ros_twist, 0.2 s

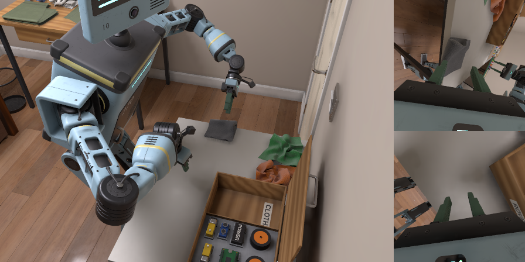R 322 -129 116, 8 25 -96, 94 -33 0, 40. L 403 272 70, 0 -80 -60, 0 -60 80, 56. Base. Camera 643 -932 1096, -22 69 -69, 96 29 -2

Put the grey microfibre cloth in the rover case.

right_twist: {linear: {x: 0.000, y: 0.000, z: 0.000}, angular: {x: 0.00, y: 0.00, z: 0.00}}
right_gripper: {position: 0.040}
left_twist: {linear: {x: 0.004, y: 0.056, z: -0.058}, angular: {x: -0.67, y: 0.01, z: 0.00}}
left_gripper: {position: 0.064}
cmd_vel: {linear: {x: 0.000, y: 0.000}, angular: {z: 0.00}}
